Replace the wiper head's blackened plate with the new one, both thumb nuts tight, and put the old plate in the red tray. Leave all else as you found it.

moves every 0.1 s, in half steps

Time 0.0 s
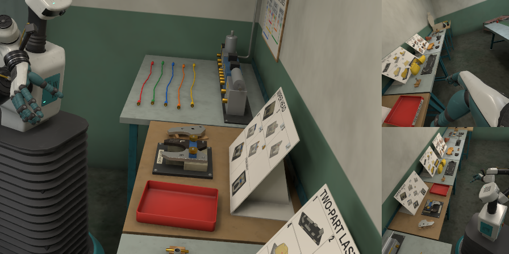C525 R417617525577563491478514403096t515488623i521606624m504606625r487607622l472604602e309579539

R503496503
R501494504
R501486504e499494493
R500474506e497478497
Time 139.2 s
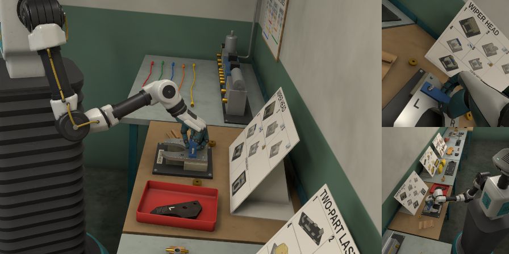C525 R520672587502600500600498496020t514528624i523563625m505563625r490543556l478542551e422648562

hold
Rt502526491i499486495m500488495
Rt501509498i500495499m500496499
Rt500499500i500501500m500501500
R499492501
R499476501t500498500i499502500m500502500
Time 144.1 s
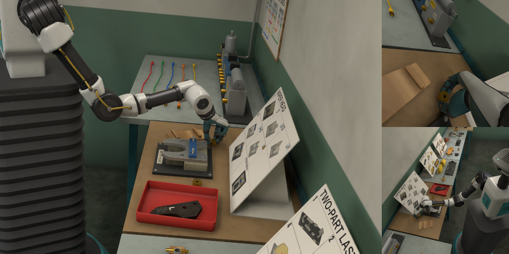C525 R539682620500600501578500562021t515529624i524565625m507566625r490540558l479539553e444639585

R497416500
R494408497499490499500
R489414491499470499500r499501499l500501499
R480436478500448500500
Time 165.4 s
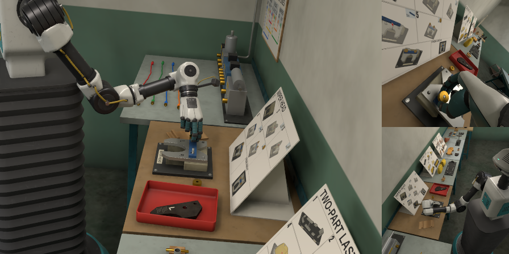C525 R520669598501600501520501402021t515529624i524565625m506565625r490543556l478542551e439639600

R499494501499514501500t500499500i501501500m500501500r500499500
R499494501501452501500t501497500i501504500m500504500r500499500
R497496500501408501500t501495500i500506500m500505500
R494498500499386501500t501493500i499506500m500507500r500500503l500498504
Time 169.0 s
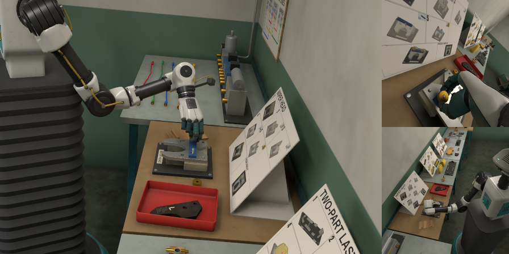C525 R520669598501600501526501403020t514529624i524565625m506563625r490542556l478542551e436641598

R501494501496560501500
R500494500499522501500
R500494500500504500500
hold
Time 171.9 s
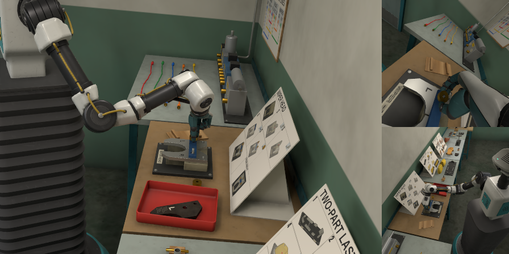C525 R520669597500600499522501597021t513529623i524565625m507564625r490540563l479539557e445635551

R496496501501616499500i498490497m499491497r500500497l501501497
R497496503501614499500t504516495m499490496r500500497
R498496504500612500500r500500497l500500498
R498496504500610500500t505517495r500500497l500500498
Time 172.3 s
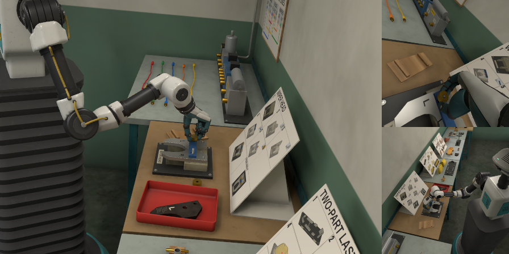C525 R520669597500600500585500553020t514529624i524565625m506563624r490540560l479540554e431644555

R497494503500610500500
R497494503499610499500
R498496504499616499500m500492497r500501498l500501499
R498496504499616499500
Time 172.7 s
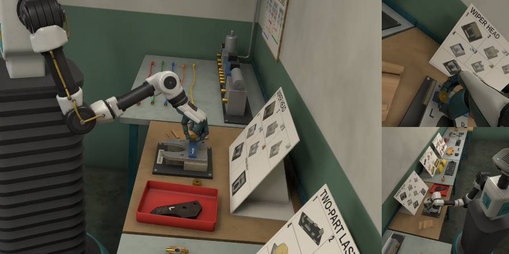C525 R520669597500600501597500477020t515528624i524565625m506563624r491540558l479540552e424649578

R500494503500620500500
R500496503499618501500t503518495r499501499l500501499
R501496504499620501500
R501494504497620500500
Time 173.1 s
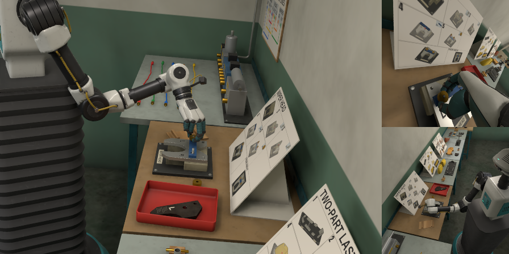C525 R520669597500600501549501413020t514528624i524564625m506563624r490541556l478541551e432644595

R500494503497612500500t502514496i499493498m500495498r500501500
R500494503499572499500t501505499i500498499m500498499
R501494501499522499500t501499500i500501500m500501500r500499500
R500494500500460500500t502497500i500503500m500503500r500499500
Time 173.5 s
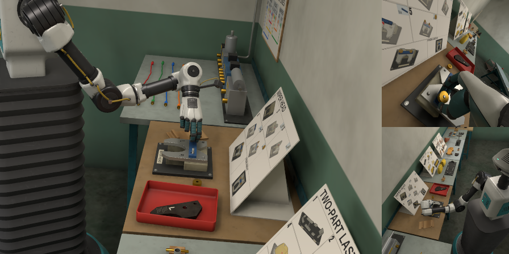C525 R520669598500600500515500401023t513526624i524565625m506565625r490541556l478542551e441637600

R499496501500412500500t502495500i500505500m500504500
R497496500500388500500t502494500i500507500m500508500r500499504l500498504
R496496501499382499500m500508500l500499503
R497496500500384497500t500498500m500505500r500500507l501498506
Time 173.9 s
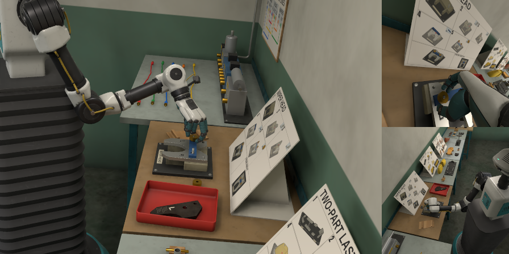C525 R520669597500600500580500439037t515521624i524572625m506573625r490540560l478540554e429645593

R499496501501384499500m500501500r500500505
R499496501500384500500r500500504l501499504
R499496501500382500500r500500502
R499498501501386499500r500500502l500500502
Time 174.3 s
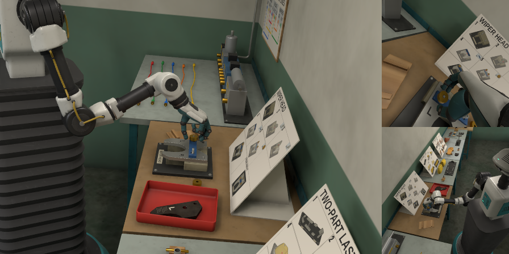C525 R520669597500600499599500517037t515521624i524573625m506573625r490540565l479539559e425649573

R499496501501390499500
R497496503501392501500
R498496504501390501500
R500496503501388501500
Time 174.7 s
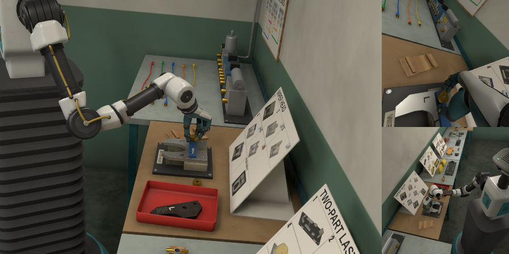C525 R520669598501600499559501581037t515521624i524573625m506573625r490540566l479539560e433642552

R500496500501386501500t500501500i500499500m500499500
R500496500503384503500t500511500i500489500m500489500
R499496501503384503500
R498494504503414503500t500507500i500493500m500493500
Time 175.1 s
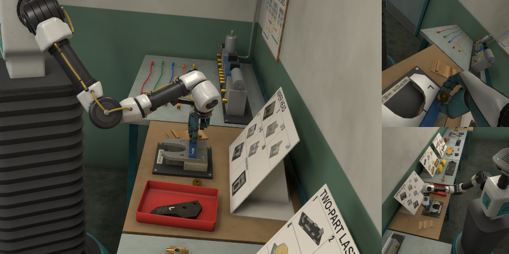C525 R520669597501600500483500599023t515527625i524566626m506565625r490540566l479539560e449633555

R497494503501458501500t500504499i499499499m500500499r500500499l500500499
R497494500500520500500t501513496i499496498m500498498r500500497l500500497
R496496498499576501500t501520493i499493497m500495497l501500497
R494496500500608500500t502518495m500494498r500500497
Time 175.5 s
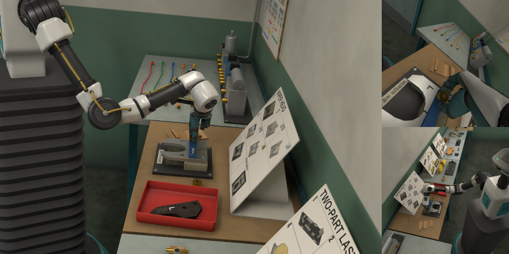C525 R520669597500600499507501600021t514529623i524566625m506565624r490540563l479539557e448633554

R496494501501616499500t503518495i498490498m500492498r500500497l501501497
R496494504501616499500t504517495i498490498m500491497
R497494506500614500500r500500497
R498496504500610500500r500500497l500500498
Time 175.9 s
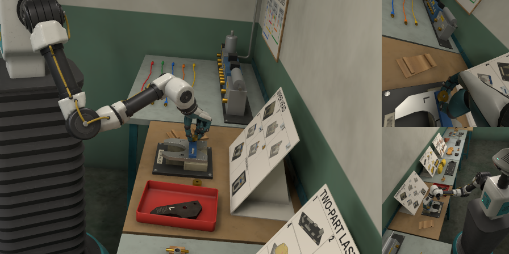C525 R520669597500600500576500565020t514529624i524565625m506564624r490540560l479540554e433642552

R498496504500608500500
R498496504500610500500r500501497l500500498
R498496504499612499500
R500496503497614500500
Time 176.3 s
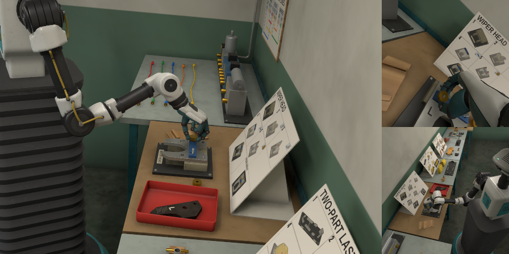C525 R520669597500600501600500494020t514529624i524565625m506564624r490541557l479540552e424649573

R500496503499616501500m499493497r499501499l500501499
R501496504499618501500
R501496504497620500500
R500494503497620500500r500502499l500501499
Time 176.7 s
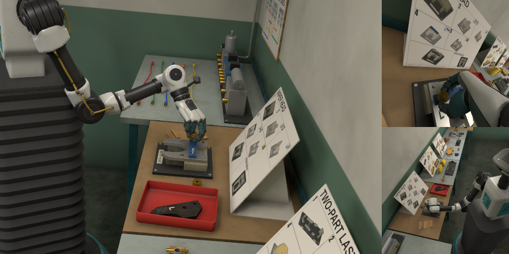C525 R520669597500600501563500422020t514529624i523565625m506564624r490541557l478541551e429645593

R500494503499620501500
R501494501499606501500
R501494501499566501500
R500494500499524501500
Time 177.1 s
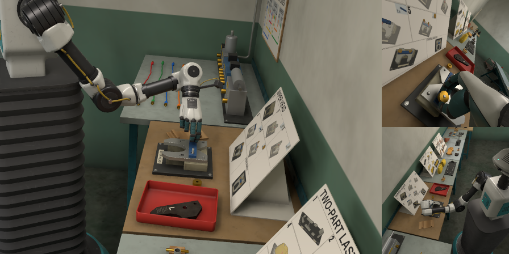C525 R520669598500600500509500400020t513529624i523565625m505564624r490543556l478542551e441637600

Rt506519495
hold
Rt505517495i499492498m500494498
Rt502508498i500497499m500497499
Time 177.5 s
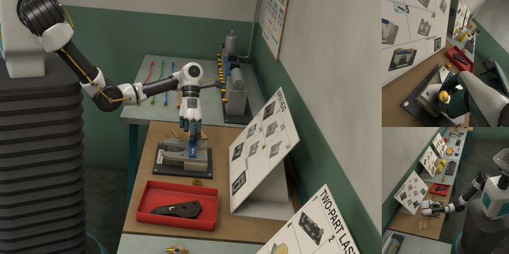C525 R520669598500600500509500400021t514528624i523565625m505564624r490543556l478542551e442637601

R500494500500496500500t499500500i500501500m500501500
R500494500500464500500t499498500i500503500m500503500
R500496500500424500500t500496500i500504500m500505500
R499496501499396499500t501494499i500506500m500508500r500499502l500499501
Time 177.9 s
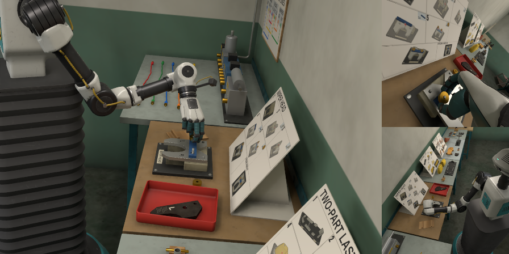C525 R520669597500600501542501409028t514525624i524568625m505568624r490543556l478542551e437640598

R496496501499388499500t501494500i500505500m501507501r500498506l501498505
R496496501499386499500t501497500m501504501r500499505l500499504
R497496500500386500500r500499503l500500505
R499496501500386500500r500500502l500499504
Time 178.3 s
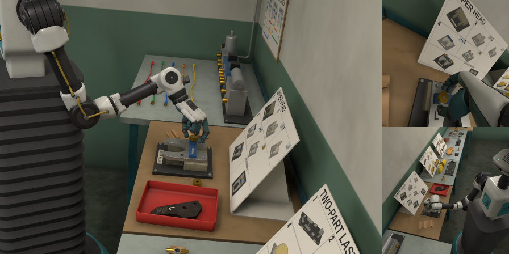C525 R520669597500600500594500466037t515520624i524572625m506573625r490541561l478540556e425648587

R499496501501388499500r500500502l501499504
R497498503501386499500r500500502
R497498503500390500500r500500502
R497498503500392500500r500500502
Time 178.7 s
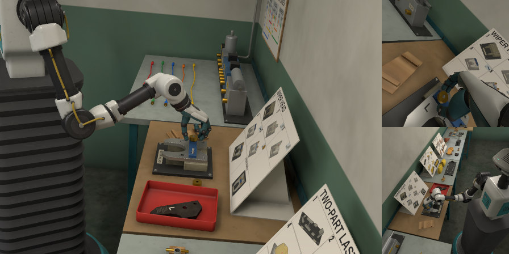C525 R520669597501600499591500542037t515521624i524573625m506573625r490541564l479539559e427647564

R497498503501392501500r500500502
R499498501503390503500t500512500i500488500m500488500r500499502
R500496500503390503500
R500494500503410500500t500505500i500495500m500495500
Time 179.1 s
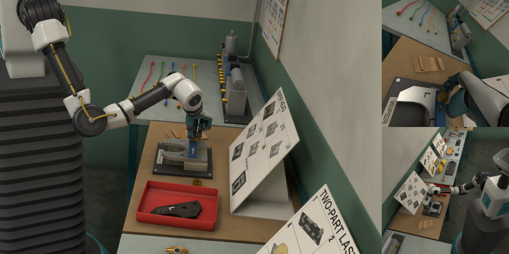C525 R520669597501600499544501590023t515527625i524566626m507566626r490540566l479539559e438638550

R499494501501448501500t501504498i499498498m500499498r500500499
Rt501513496i499495498m499496497r500500497l500500498
Rt501519494i499491497m499493496l501500497
Rr500500497
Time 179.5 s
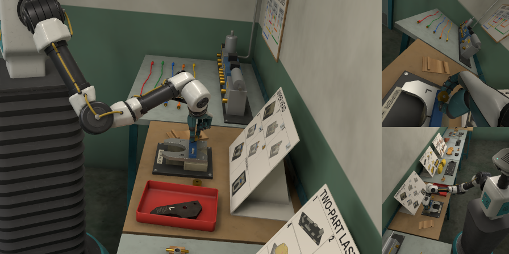C525 R520669597500600500523500597021t515529624i524566625m506565624r490540563l479539557e443636550

Rt501518494i499489497m500492497r500500497l501501497
Rt501518495r500500497
Ri498489497r500500497l500500498
Rm500493498r500500497l500500498
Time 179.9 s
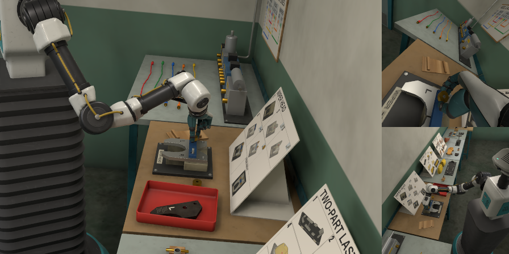C525 R520669597500600500523500597021t515529624i524566625m506564624r490540560l479540554e443636550

R497494503
Rr500501498l500501498
R497492503
hold
Rr499501499l500501499
R497494503
R497494503501506499500t502523492i498488496m500491496
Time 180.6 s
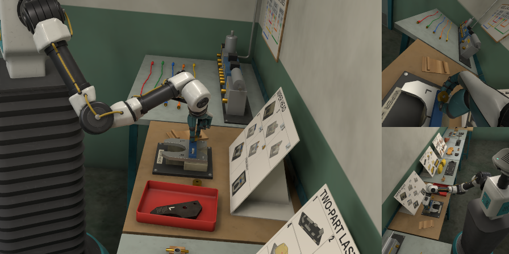C525 R520669597500600500523500597021t515529624i524565625m506564625r490541557l478541551e443636550

R497494503500540500500t503532487i498484495m500487495r500502499
R497494503500578500500t503533486i498483494m500487494
R497494503500598500500t505534486i498482494m499485494
R497494503500604497500m499485494
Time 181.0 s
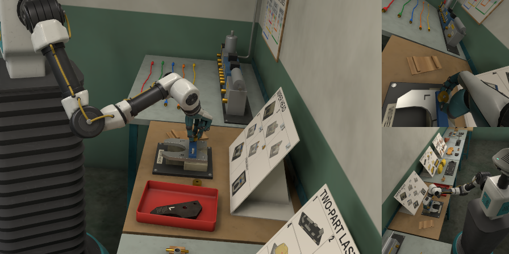C525 R520669597499600500562500578019t511530624i524564625m506564625r490543556l478542551e435641551

R500494503499606499500t508534486
R500494503499606499500
R500494503499604499500t509532486m500486494
R499494501499604499500t509531487i497485494
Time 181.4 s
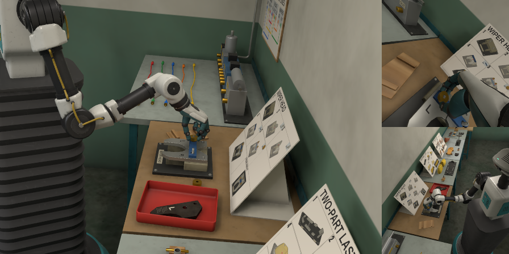C525 R520669598500600501599500517019t511529624i525564625m506564625r490543556l478542551e425648569

R499494501500606500500t509530488i497485495m499487495
R500494503499606501500t508529489
R500494503497604500500m499488495
R500494503497598500500t508528489
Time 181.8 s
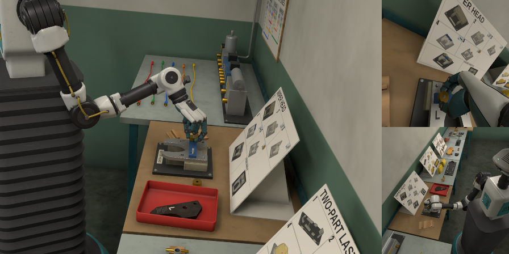C525 R520669598500600501585501447019t512530624i525564625m505564625r490543556l478542551e426647589

R500492503499566499500i497485495
hold
Rt509527490
Rm500489495
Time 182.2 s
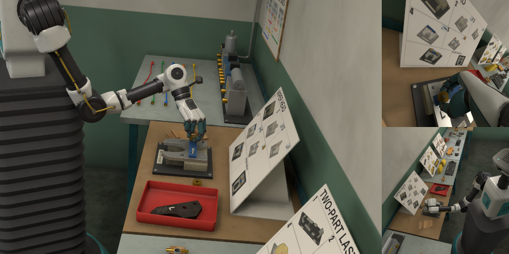C525 R520669598500600501566500425019t512530624i525564625m506564625r490543556l478542551e429645594

Rt509526490
R499494501500526500500
R499494501500568500500t510526490
R499494501499576501500
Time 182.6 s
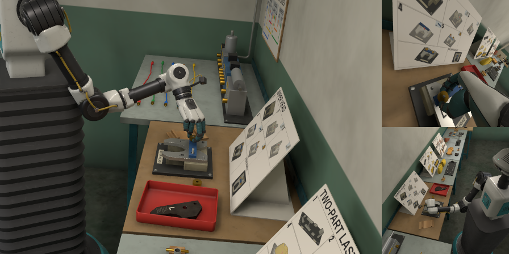C525 R520669598500600501550501414019t512530624i525564625m506564625r490543556l478542551e433643597

R500492503497548500500t510528489m500488495
hold
hold
hold
